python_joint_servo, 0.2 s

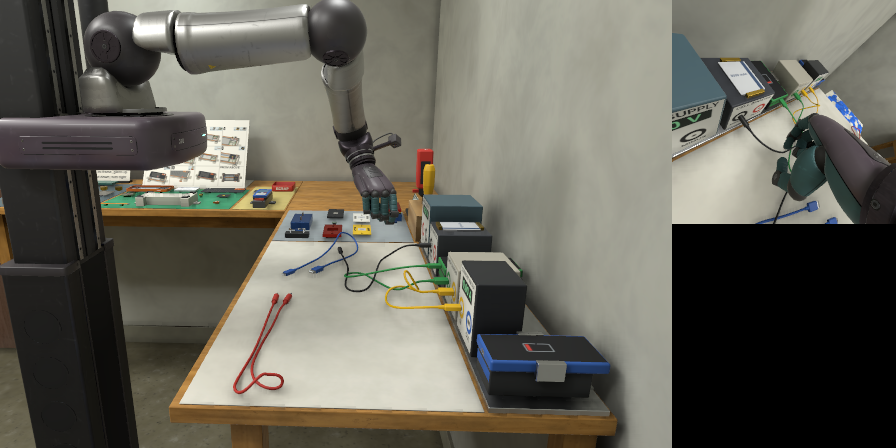R joints 3 86 61 91 74 -94 -24, 509 196 95, 6 2 -100, 42 -91 1, 5, tips 18 33 106, 18 62 107, 6 43 74, -10 40 66, -21 39 59. Torso joints 851. Base. Camera 439 -809 377, -3 96 -27, 100 3 0
arm.servo_j([0.052, 1.501, 1.069, 1.582, 1.290, -1.636, -0.413])
arm.gripper.move(0.005)
arm.move_thumb(0.018, 0.033, 0.106)
arm.move_index(0.018, 0.062, 0.107)
arm.move_middle(0.006, 0.043, 0.074)
arm.move_ring(-0.010, 0.040, 0.066)
arm.move_little(-0.021, 0.039, 0.059)
torso.move(0.851)
base.move(0.000, 0.000, 0.000)

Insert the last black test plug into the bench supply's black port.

arm.servo_j([0.088, 1.471, 1.030, 1.772, 1.147, -1.545, -0.513])
arm.move_index(0.019, 0.061, 0.107)
arm.move_ring(-0.010, 0.040, 0.065)
torso.move(0.855)
